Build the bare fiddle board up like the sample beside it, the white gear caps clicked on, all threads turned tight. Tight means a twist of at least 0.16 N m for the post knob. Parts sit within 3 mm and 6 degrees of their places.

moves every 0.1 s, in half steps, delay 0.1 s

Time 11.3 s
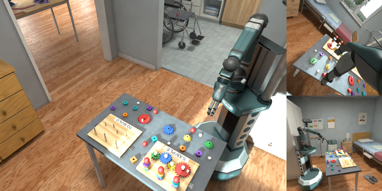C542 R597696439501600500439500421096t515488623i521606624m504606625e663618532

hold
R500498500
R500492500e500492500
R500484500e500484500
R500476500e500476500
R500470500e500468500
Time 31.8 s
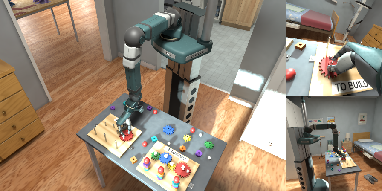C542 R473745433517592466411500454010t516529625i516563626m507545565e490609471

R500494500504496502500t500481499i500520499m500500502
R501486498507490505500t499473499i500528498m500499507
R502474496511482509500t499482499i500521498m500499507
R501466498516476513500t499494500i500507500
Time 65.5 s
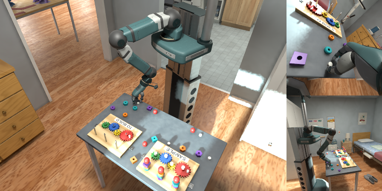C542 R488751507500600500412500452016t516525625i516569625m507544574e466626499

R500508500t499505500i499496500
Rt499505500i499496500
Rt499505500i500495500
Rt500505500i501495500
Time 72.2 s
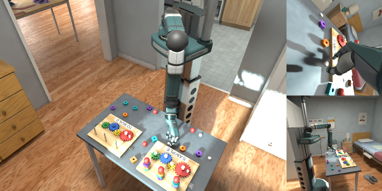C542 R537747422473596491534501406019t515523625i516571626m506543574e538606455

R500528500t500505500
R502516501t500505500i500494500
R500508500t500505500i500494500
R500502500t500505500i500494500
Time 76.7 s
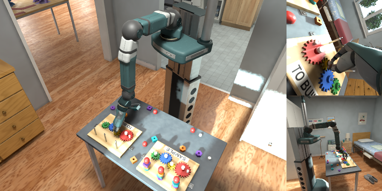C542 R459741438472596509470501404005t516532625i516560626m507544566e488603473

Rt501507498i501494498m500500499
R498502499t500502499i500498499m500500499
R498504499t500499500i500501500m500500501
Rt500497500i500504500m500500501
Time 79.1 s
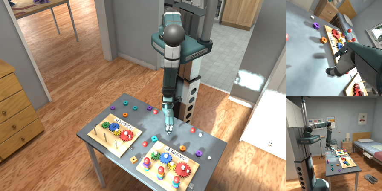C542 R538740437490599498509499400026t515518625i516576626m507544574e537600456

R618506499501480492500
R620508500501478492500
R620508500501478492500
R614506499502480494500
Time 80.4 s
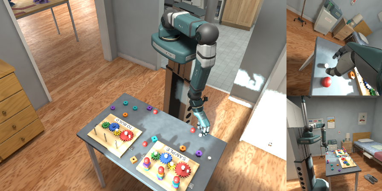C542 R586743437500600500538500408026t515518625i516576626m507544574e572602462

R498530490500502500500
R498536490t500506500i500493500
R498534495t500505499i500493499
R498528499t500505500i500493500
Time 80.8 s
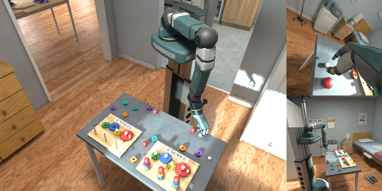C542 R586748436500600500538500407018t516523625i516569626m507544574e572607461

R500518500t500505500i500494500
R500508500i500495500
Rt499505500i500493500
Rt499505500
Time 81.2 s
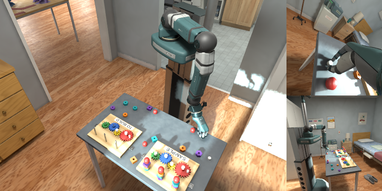C542 R586752435500600500538500407009t516529625i516562626m507544574e572611461

Rt500505500i501493500
Rt501503499i501495498
Rt501506498i502491497m500500498
Rt501510496i502488495m500500497
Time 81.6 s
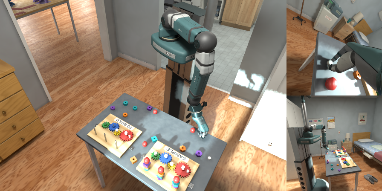C542 R586752435500600500538500407005t515531625i516559627m507544574e572611461

R499498502t501511496m500500497
R498486499t500506498m500500497
R496472500500502500500t500505499i501496499m500500497
R480460502500506500500t499498502i499502502m500500503
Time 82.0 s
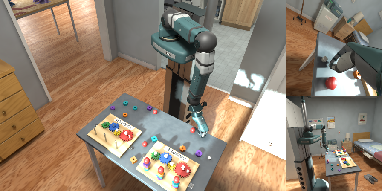C542 R586751436500600500538500407000t516538622i517550623m507544571e572610461

R458456506500510500500t499499502
R429464508500516500500t500501501i500500501
R406476511500522500500t500504500
R397486512500526500500t500505500
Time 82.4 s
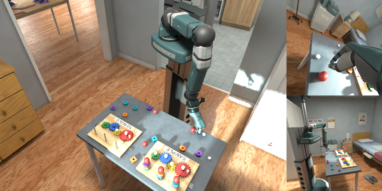C542 R578743437500600500531500405000t515537624i517552625m507544573e566602459

R434494506i500499500
R473500501t500501500
Rt500504499i500495499m500500499
R498500499i501494498m500500497
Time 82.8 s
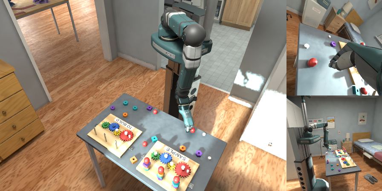C542 R564741438500600500520500402000t515540625i517553626m507544574e557601457

R500500500t501506498i501493498
R511500500500498500500t500501499i500499500
R528502501500494500500t500490500i499512501m500500501
R556504502500486500500t500480500i498520501m500500503
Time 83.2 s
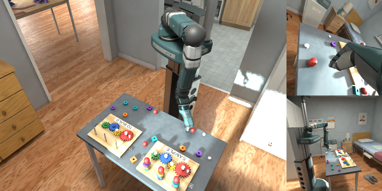C542 R565742438500600500520500402000t515540625i517551626m507544571e557601457

R582504503500478500500t501480500i499522500
R597504503500476500500t500486500
R599506504500476500500
R582504503500480500500t500498500i500503499
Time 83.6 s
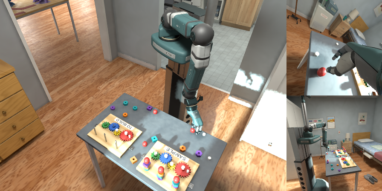C542 R580742438500600500533500406022t515520625i515572626m507544574e568602460

R556502502500486500500
R530500502
R512500503
hold
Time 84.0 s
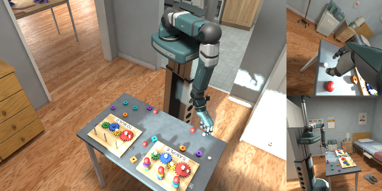C542 R592743439500600500543500410026t515518625i515575625m507544574e576602463

hold
R502516501t500505500i500497500
R502530501t500506500i500496500
R500538500t500506500
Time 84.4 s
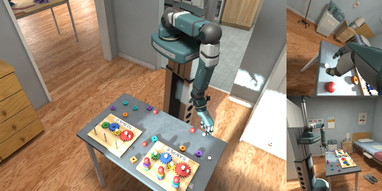C542 R592744439500600500543500410025t515519625i515575625m507544574e576603463

R500536500t500505500i500496500
R500526500t500505500i500496500
R500516500t500505500
Rt500505500i500496500
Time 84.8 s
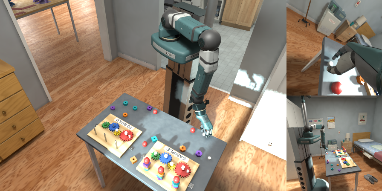C542 R593751439500600500543500410015t515526625i516570625m507544574e577610463

Rt500505500i500496500
Rt500505500
Rt500505500i500496500
Rt500505499i500496500
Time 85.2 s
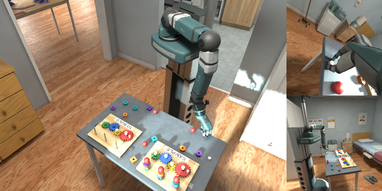C542 R592752439500600500543500410008t515531625i516565625m507544574e577611463

Rt500506499i500496500
Rt500503499i500499500
Rt500506498i500495498m500500499
R498488499t501510497i501491497m500500497
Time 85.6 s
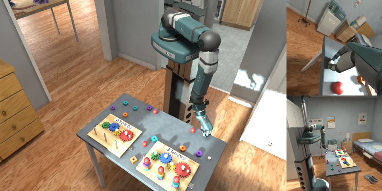C542 R592752439500600500543500410005t515534625i516564626m507544574e577611463

R496474500t501510497i502490497
R481462503500504500500t501510497m500500497
R463458506500508500500m500500497
R434464506500514500500m500500497
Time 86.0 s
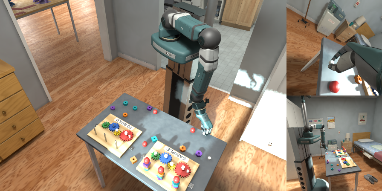C542 R591748439500600500542500409003t515535624i516563625m507544571e576607463

R412474507500522500500m500500497
R396486507500526500500
R389492509500528500500m500500497
R388494508500530500500
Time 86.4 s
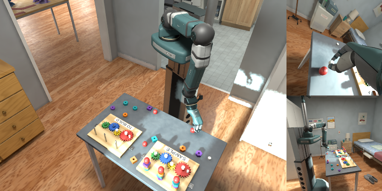C542 R575742440500600500529500404003t515535624i516563625m507544567e565601459

R386494507500530500500
R385494509501530503500m500500497
R384492511501532503500
R384492511500532500500
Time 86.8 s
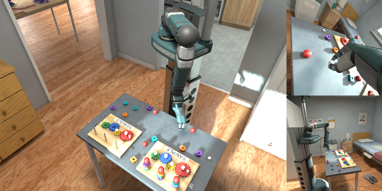C542 R552740442500600500507500400003t515535624i516563625m507544565e547601456

R385494509500534500500
R385494509500532500500
R384494511499532502500
R384494511499532502500
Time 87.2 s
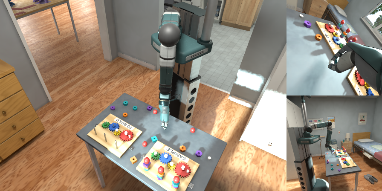C542 R529739443501600500483500401003t515535624i516563625m507544563e527599457

R384494511500532500500
R384494511502530501500
R384492511501530503500
R384492511499528502500
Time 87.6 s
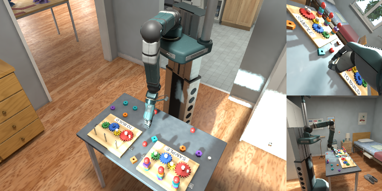C542 R506738445501600500461500408003t515535624i516563625m507544563e508598462

R385494513500528500500
R386494511500526500500
R386492511500524500500
R386492511499522502500
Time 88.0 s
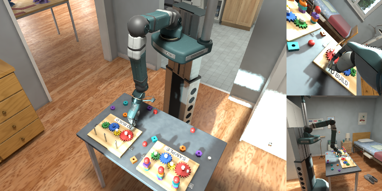C542 R482737447501600500444500417003t515535624i516563625m507544563e494596471

R388494512499522502500
R399498513500518500500t502509497i500490497m500501500
R416504512500514500500
R446512509500510500500
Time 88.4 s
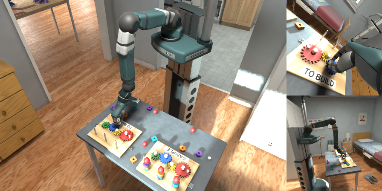C542 R460735448500600500431500427003t515535624i516563625m507544563e484595479

R472518505
R490514502
hold
hold
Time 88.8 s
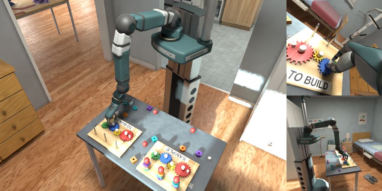C542 R452738449500600500428500431004t516535624i515563625m507545563e480599481

R499498502
hold
R500500500500500500500
R501502503
R502502505
R502504505
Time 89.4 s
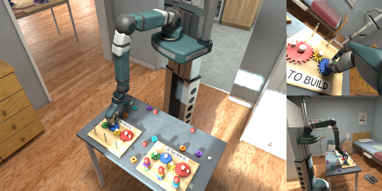C542 R452738449500600500428500430004t516535624i515563625m507545563e480599481

R501504503
R500506500
R500508500
R500510500
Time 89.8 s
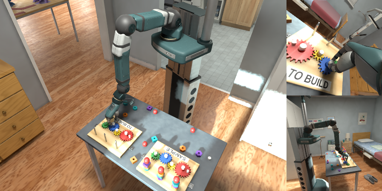C542 R452739450500600500428500431004t516535624i515563625m507545563e480599481

R500510500
R500508500
Rt500509498i502490497
hold
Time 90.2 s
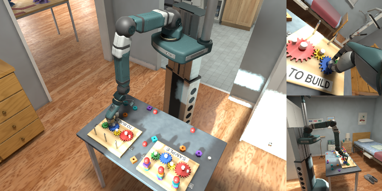C542 R453741450500600500428500431004t516535624i515563625m507545563e480601481

hold
hold
R500502500t500505499i500495499
Rt501500500i499500500
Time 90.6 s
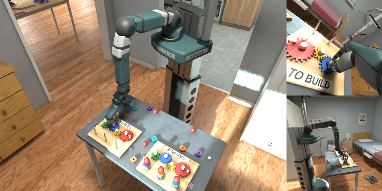C542 R453741450500600500428500431004t515535625i516562625m507545563e480601481

Rt500498500i500502500
Rt500496500i500504500
R500488500t500487499i500511500m500500502
R504474500t500485499i500513500m500499506
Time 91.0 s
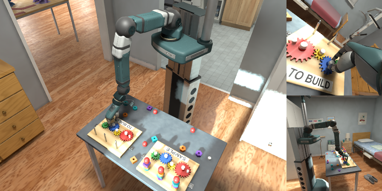C542 R453742450500600500428500431007t515532625i515565625m507545563e480602481

R518470495500496500500t500489500i500507500
R536476487500492500500i500502500m499500506
R561486474500486500500m499500506
R585498465500480500500
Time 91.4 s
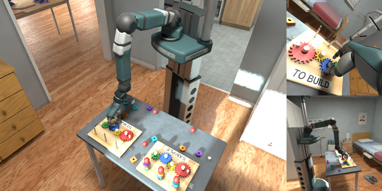C542 R456736449500600500430500429026t515519624i515575625m507544569e482596480

R602504461500476500500
R607506459500474500500m500500502
R608506458500474500500
R609506456500472500500
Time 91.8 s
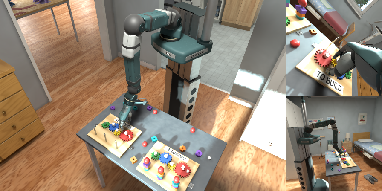C542 R475736442500600500443500418026t515518625i515575625m506544574e492596472

R609506456500472500500
R611506457500472500500
R611506457499472497500
R610506458499472497500
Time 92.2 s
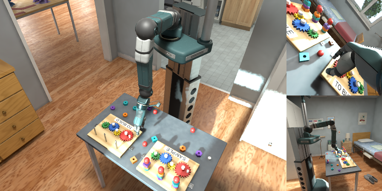C542 R497738433499600500461500408026t515518625i515575625m506544574e507597463

R610506458500472500500
R610506458500472500500
R610506458500474500500
R610506458499474497500
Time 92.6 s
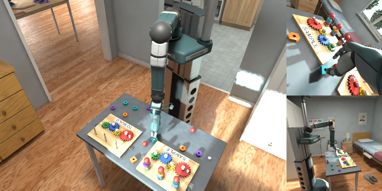C542 R519739425499600500480500402026t515518625i515575625m506544574e523598458

R610506458498474499500
R610506458500474500500
R609506460500476500500
R609504460501478498500
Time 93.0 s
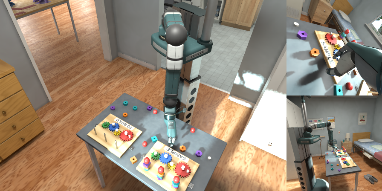C542 R542741416499600500499500400026t515518625i515575625m506544574e539600456

R611504461501478498500
R612504459498478499500
R609506460498478499500
R606506461500480500500
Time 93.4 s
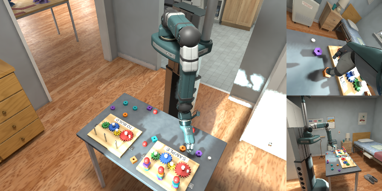C542 R564742408500600500515500401026t515518625i515575625m506544574e553603456

R603504464500482500500
R595504467498484499500
R572502475498488499500
R546502485
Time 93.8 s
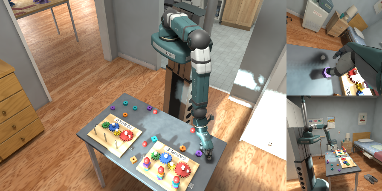C542 R585743400500600500529500404026t515518625i515575625m506544574e564608458

R523500493
R510500498500500500500
R502500501500500500500
hold
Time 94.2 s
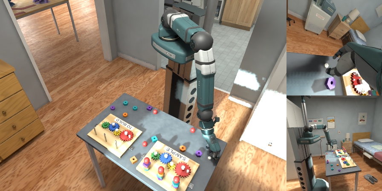C542 R591743398500600500531500405026t515518625i515575625m506544574e567610459

R499502502t500506500i500496500
R499514502
R500528500t500506500i500496500
R500536500t500505500i500496500
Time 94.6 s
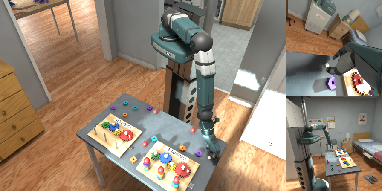C542 R591745398500600500531500405020t515523625i515572625m506544574e567611459

R500536500t500505500i500496500
R500528500t500505500i500496500
R500518500t500505500i500496500
Rt500505500i500496500
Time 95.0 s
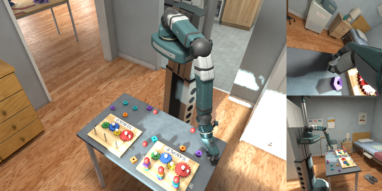C542 R591752398500600500531500405012t516529625i516568625m506544574e567618459

Rt500505500i500496500
Rt500505500i500496500
Rt500506499i500495500
Rt500506499i500495500
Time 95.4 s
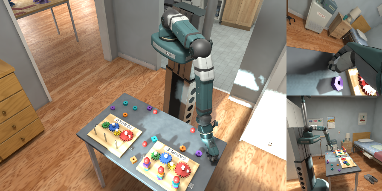C542 R591752398500600500531500405006t516533625i516564626m506544574e567619459

Rt500504499i500497499m500500499
Rt501508497i501493497m500500497
R497500501t501511496i502490496
R497486501i501490497m500500497
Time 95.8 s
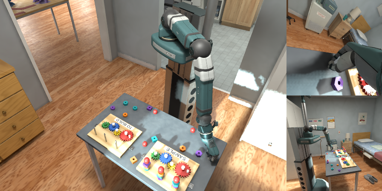C542 R591752398500600500531500405004t516534625i516563625m506544573e567619459

R495470502m500500497
R479460508500502500500m500500497
R459456515500506500500m500500497
R431466524500512500500
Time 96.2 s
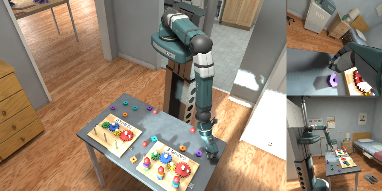C542 R588746399500600500530500405003t516535624i515563625m506544569e566614458

R409478533500516500500m500500497
R396488540500518500500
R390492542500520500500
R388494541502522501500m500500497
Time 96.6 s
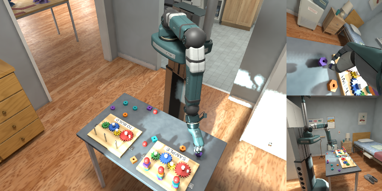C542 R569742406500600499519499402003t516535624i515563625m506544566e557605457

R387494540502524501500
R387494540500524500500
R387494540500524500500t500509497m500501498
R387494540502526501500
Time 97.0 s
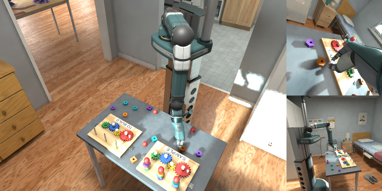C542 R547740414500600500502500400003t516535624i515563625m506544564e544601456

R387494540502526501500
R386494542500526500500
R384494541499528502500
R386494542499528502500
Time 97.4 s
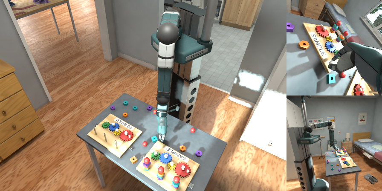C542 R524739422500600500482500402004t515535624i515563625m506545562e528599457

R386494542500528500500
R386494542502528501500
R385494544502528501500
R385494544500528500500
